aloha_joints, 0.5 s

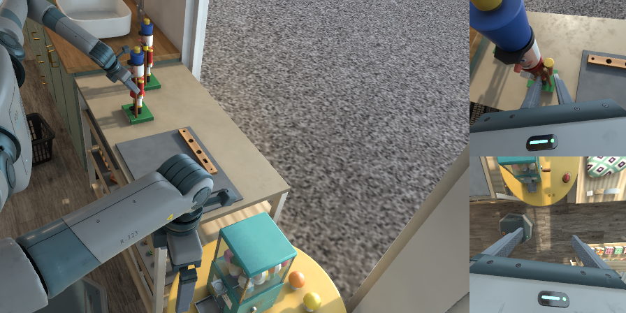R joints 3 115 8 117 117 -88 27, 408 -495 483, 0 0 -100, 0 -100 0, 128. L joints 50 90 -77 126 36 -62 87, 486 575 190, 48 30 -82, 53 -85 0, 33. Torso joints 896. Base. Camera 284 -872 1168, 35 66 -67, 93 -33 16
[0.869, 1.571, -1.341, 2.196, 0.620, -1.075, 1.522, 0.25, 0.052, 2.014, 0.135, 2.039, 2.050, -1.531, 0.478, 1.00, 0.896, 0.000, 0.000, 0.000]

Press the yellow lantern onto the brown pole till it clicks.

[0.879, 1.579, -1.328, 2.245, 0.632, -1.123, 1.539, 0.25, 0.053, 2.013, 0.134, 2.039, 2.050, -1.531, 0.478, 1.00, 0.896, 0.000, 0.000, 0.000]
